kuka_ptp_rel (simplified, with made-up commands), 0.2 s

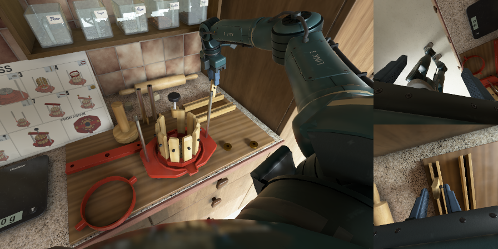R joints 101 51 -119 50 -83 79 -83, 544 -546 1026, -2 -20 -98, -99 16 -1, 30. L joints 134 71 -94 127 -55 111 -78, 282 281 1244, 0 0 -100, 65 -76 0, 110. Torso joints 479. Base. Head -38 45. Camera 94 -50 1410, 56 -44 -70, -61 -79 0

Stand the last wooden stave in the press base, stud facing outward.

R: PTP_REL {A1 -0.84, A2 -0.08, A3 0.07, A4 -0.05, A5 -0.01, A6 -0.76, A7 0.20}
L: PTP_REL {A1 -0.01, A2 0.10, A3 0.00, A4 0.01, A5 -0.03, A6 0.03, A7 -0.07}
